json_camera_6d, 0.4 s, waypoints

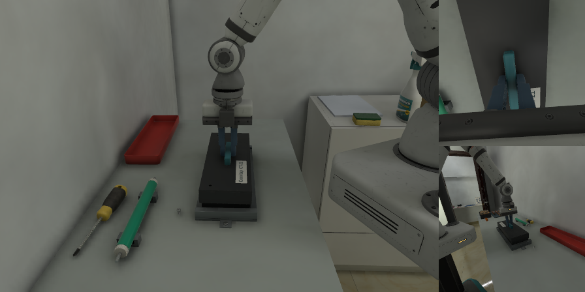R 21 10 766, 2 91 42, 100 1 -8, 14. Base. Camera 422, -2 -90 -43
{"arm": {"position": [0.021, 0.010, 0.766], "rotation": [0.073, -0.422, 0.904, 0.997, 0.010, -0.076], "gripper": 0.014}, "base": [0.000, 0.000, 0.000]}

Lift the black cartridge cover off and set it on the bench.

{"arm": {"position": [0.021, 0.003, 0.763], "rotation": [0.074, -0.422, 0.904, 0.997, 0.011, -0.076], "gripper": 0.000}, "base": [0.001, 0.000, 0.001]}
